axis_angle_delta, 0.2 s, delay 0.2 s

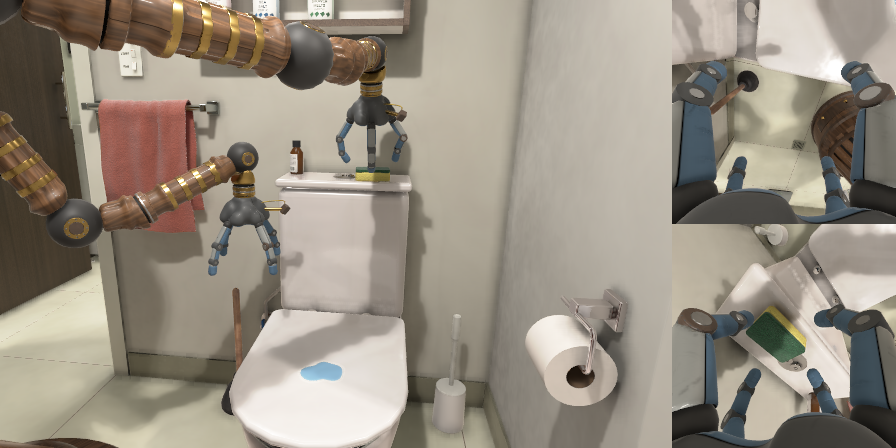R 988 -120 463, 26 16 -95, -61 79 -3, 118, tips 0 -69 179, 69 0 179, 0 69 179, -69 0 179. L 673 66 186, 0 0 -100, 0 -100 0, 195, tips 0 110 179, 110 0 179, 0 -110 179, -110 0 179. Camera -31 -866 592, 73 63 -25, 65 -76 1

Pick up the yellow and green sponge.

right position: 1.8 0.4 -3.5; rotation: -0.94 -0.33 0.01 0.7; gripper: 11.8; thumb: 0.0 0.0 0.0; index: 0.0 0.0 0.0; middle: 0.0 0.0 0.0; ring: 0.0 0.0 0.0
left position: 0.0 0.0 -0.1; rotation: -0.74 -0.66 0.13 0.1
